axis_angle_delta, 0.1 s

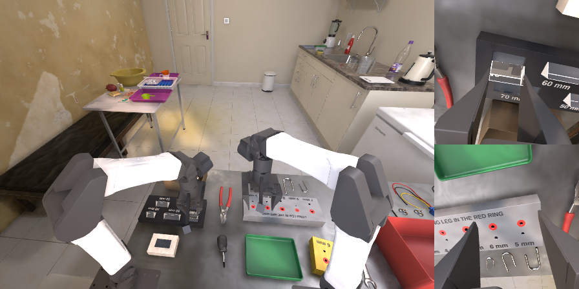R 273 -109 120, -6 -7 -100, -1 100 -7, 75. L 266 133 56, 17 -2 -99, 0 100 -2, 39. Camera -74 8 658, 78 7 -62, 9 -100 0

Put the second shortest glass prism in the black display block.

right position: 0.0 0.0 0.0; rotation: -0.93 0.14 0.35 0.1
left position: -0.1 -0.1 -0.4; rotation: -0.64 -0.77 -0.05 0.2; gripper: 3.7
